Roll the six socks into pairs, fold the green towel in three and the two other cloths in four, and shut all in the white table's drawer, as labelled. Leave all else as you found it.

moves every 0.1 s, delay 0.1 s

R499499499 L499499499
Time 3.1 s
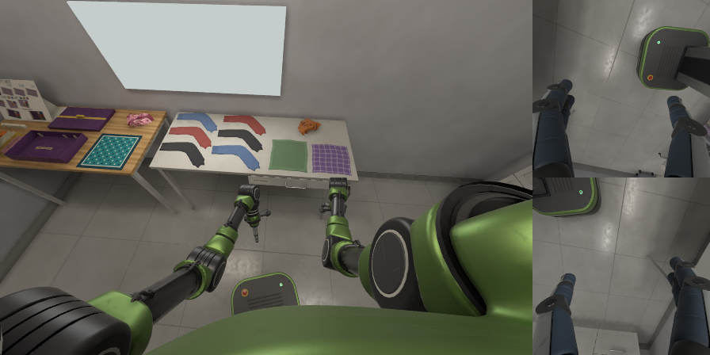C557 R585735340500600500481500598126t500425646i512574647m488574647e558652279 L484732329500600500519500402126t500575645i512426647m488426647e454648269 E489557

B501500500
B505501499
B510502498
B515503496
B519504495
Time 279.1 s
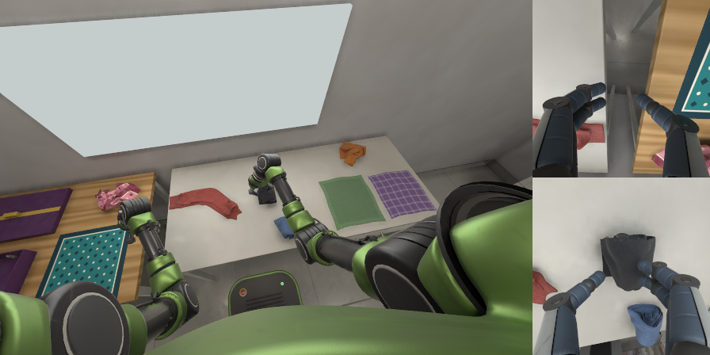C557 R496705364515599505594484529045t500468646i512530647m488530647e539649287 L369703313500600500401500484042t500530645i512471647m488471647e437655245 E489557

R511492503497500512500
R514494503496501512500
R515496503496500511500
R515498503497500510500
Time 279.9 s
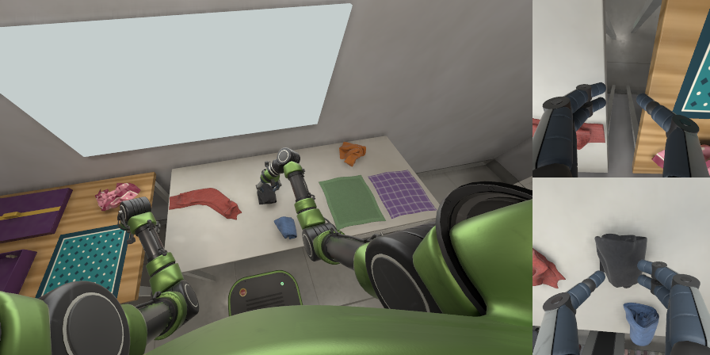C557 R503702366491600498595509529045t500468646i512530647m488530647e545649289 L369703313500600500401500484042t500530645i512471647m488471647e437655245 E489557

R510500502498500504500
R507500501
hold
R501499500500500501500
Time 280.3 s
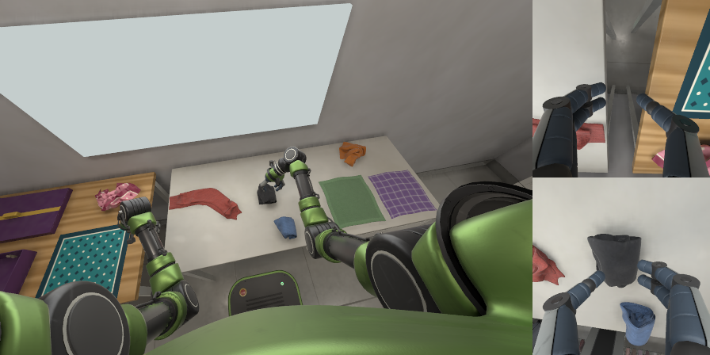C557 R506702367486599496595514529045t500468646i512530647m488530647e546649289 L369703313500600500401500484042t500530645i512471647m488471647e437655245 E489557

hold
hold
hold
R504500499500501501500t500499500m500501500
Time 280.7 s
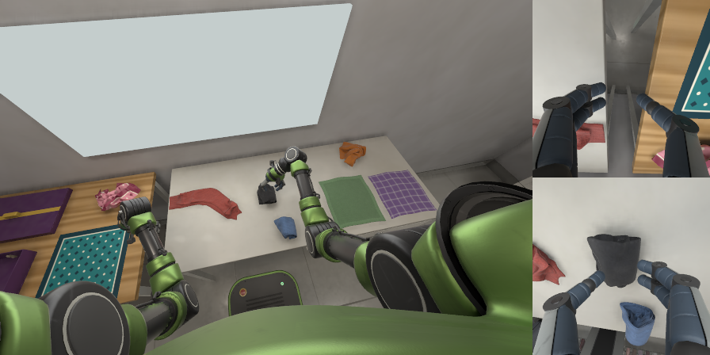C557 R506702367486599495595515529045t500468646i512530647m488530647e546649290 L369703313500600500401500484042t500530645i512471647m488471647e437655245 E489557

R508501500499502503500
R513502500499503505500
R516503500498504506500
R517504500498504507500
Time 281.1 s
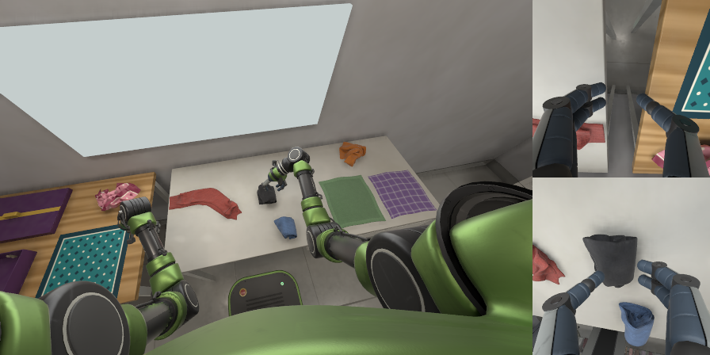C557 R509703368482598495595519526046t500468646i512530647m488531647e547649289 L369703313500600500401500484042t500530645i512471647m488471647e437655245 E489557

R517505500498505508500
R516506500498505509500
R516507500498505509500
R515509499498504510500
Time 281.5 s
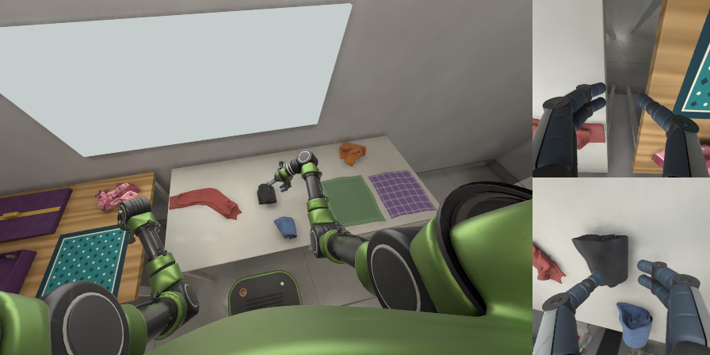C557 R514704368473596494594528520046t500468646i512530647m488531647e550649289 L369703313500600500401500484042t500530645i512471647m488471647e437655245 E489557

R514511500498504510500
R511513499498503511500
R509514500498503511500
R505515499499502511500
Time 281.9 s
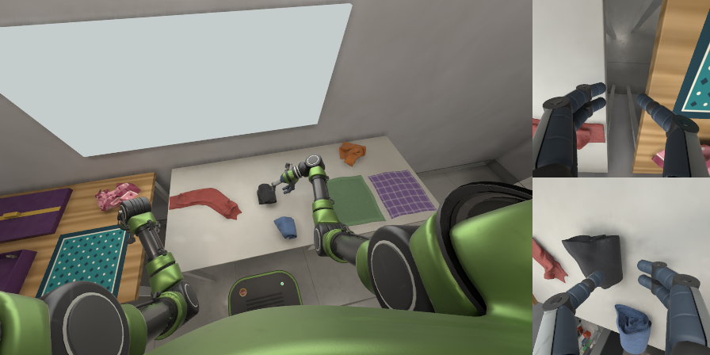C557 R518709368460591492590541515046t500468646i512530647m488531647e553649290 L369703313500600500401500484042t500530645i512471647m488471647e437655245 E489557

R501515499499501510500
R497515498499500508500
R493514498499500507500
R490510497
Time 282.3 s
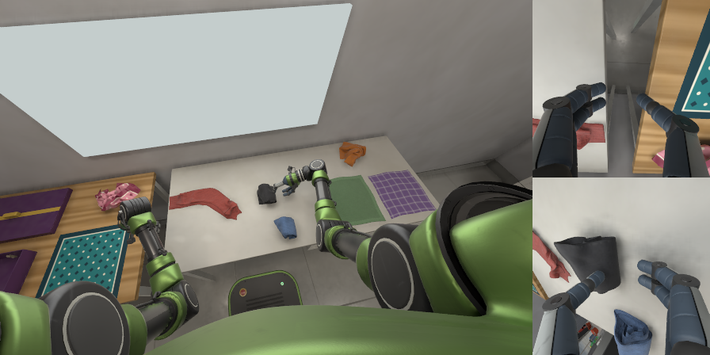C557 R518713368451587492586550514046t500468646i512530647m488531647e554648292 L369703313500600500401500484042t500530645i512471647m488471647e437655245 E489557

R487506497
R485503496
R484502496
R484500496
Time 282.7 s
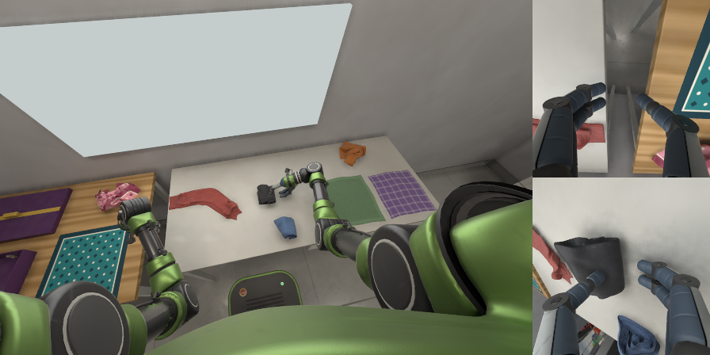C557 R513716367449585491584552514046t500468646i512530647m488531647e554648293 L369703313500600500401500484042t500530645i512471647m488471647e437655245 E489557

R484499497
R484499497
R484500497
R487500496
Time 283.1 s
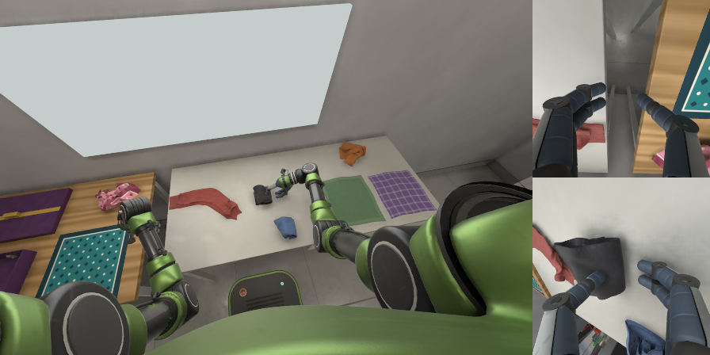C557 R508716366449585491584552514046t500468646i512530647m488531647e552648292 L369703313500600500401500484042t500530645i512471647m488471647e437655245 E489557

R490500497
hold
hold
hold
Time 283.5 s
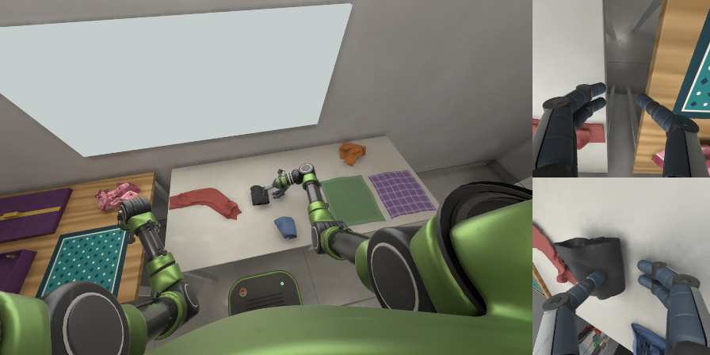C557 R505716366449585492584552514046t500468646i512530647m488531647e551648291 L369703313500600500401500484042t500530645i512471647m488471647e437655245 E489557

R500499499
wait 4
R499499499t500504500i500495500m500496500
R498499499t500505500i500494500m500495500
R498500498t500505500m500495500
R499501499t500505500i500494500m500495500
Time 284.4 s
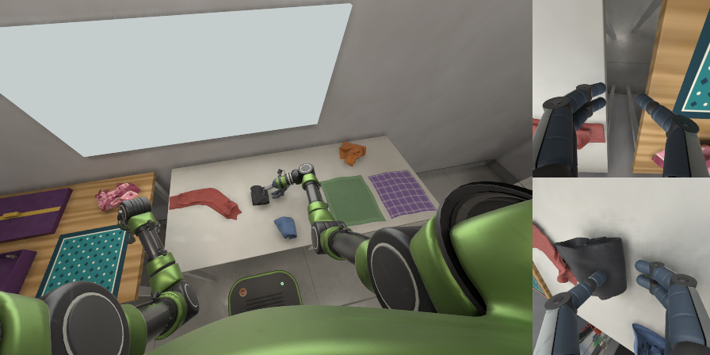C557 R504716366449585491584552514037t500472646i512526647m488527647e551649291 L369703313500600500401500484042t500530645i512471647m488471647e437655245 E489557

R500503499t500505500i500494500m500495500
R500504499t500505500i500494500m500495500
R500505499t500505500i500494500m500495500
R500504499t500505500i500494500m500495500
